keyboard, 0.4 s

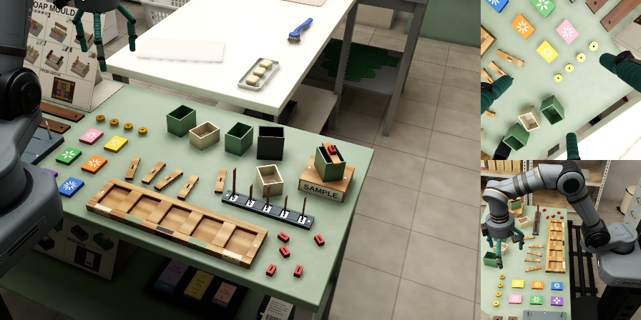R -330 591 1135, 0 100 0, -91 0 42, 128. Base. Camera 847, 2 63 77, 100 -3 0

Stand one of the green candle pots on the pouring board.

> f35
